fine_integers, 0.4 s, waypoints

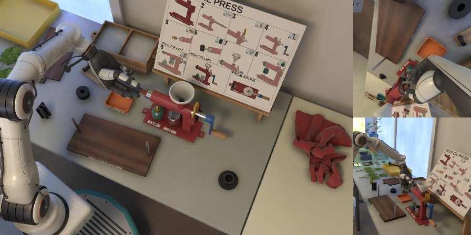R 589 22 157, 23 -97 0, 0 0 -100, 26, tips 21 42 177, 34 90 178, 9 90 178, -14 57 94, -30 56 85. Base. Camera 127 -540 1307, 36 29 -89, 62 -78 0
58917,2239,15691,-2398,21028,-20965,2637,2138,4249,17665,3352,9000,17832,879,9033,17757,-1372,5730,9369,-3022,5553,8457,0,0,0

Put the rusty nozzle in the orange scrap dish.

59363,184,15626,-2482,21040,-20983,1996,2139,4700,17665,3352,8500,17832,879,8734,17757,-1382,5721,9287,-2990,5554,8454,2,14,1
